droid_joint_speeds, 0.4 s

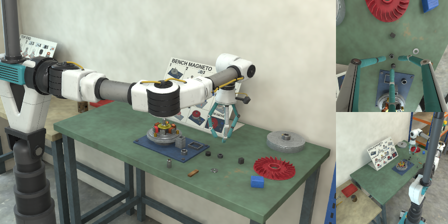R joints 85 90 -76 75 -91 96 13, 424 -646 94, 0 1 -100, -89 46 1, 44, tips 0 -28 200, 24 14 200, -25 14 200. Torso joints 314. Base. Camera -922 -1222 791, 79 49 -38, 53 -85 1

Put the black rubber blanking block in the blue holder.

[-0.18, -0.14, -0.05, -0.58, 0.04, -0.23, -0.23, 0.75, 0.000, 0.000, 0.000, 0.000, 0.000, 0.000, 0.000, 0.000, 0.000, 0.000, 0.000, 0.000, 0.000]
